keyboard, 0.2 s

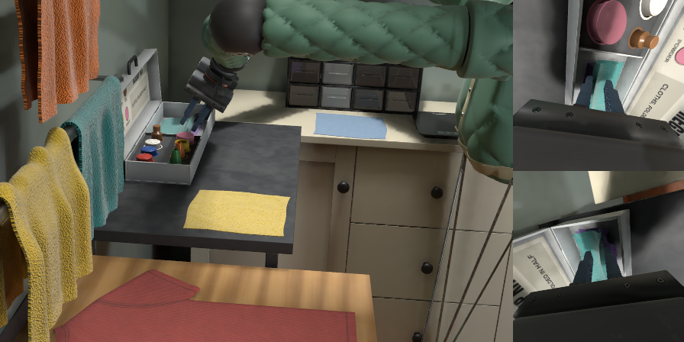R -128 651 2104, -48 87 3, 87 48 -6, 22. L -139 651 1963, -48 88 4, -87 -48 7, 22. Base. Camera 708, 2 37 93, 100 -4 0

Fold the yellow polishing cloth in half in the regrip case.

R> d15 r26 s1 l2 L> d15 r27 s1 l2
